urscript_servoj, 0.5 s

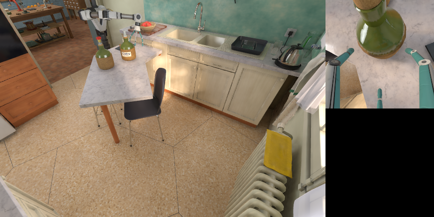R joints 103 -14 -110 39 94 -96 -86, 740 34 904, 8 -36 -93, -72 63 -31, 175, tips 0 -96 200, 82 47 199, -83 48 200. Torso joints 274. Base. Camera 2306 -1116 1639, -51 52 -69, 72 69 -2
servoj([1.7932, -0.2508, -1.9139, 0.6818, 1.6368, -1.6723, -1.4942])
rq_move(0)
set_thumb([0.000, -0.096, 0.200])
set_index([0.082, 0.047, 0.199])
set_middle([-0.083, 0.048, 0.200])
set_torso([0.274])
set_base([0.000, 0.000, 0.0000])

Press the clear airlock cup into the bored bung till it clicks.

servoj([1.7666, -0.2540, -1.9239, 0.6849, 1.6142, -1.6515, -1.4940])
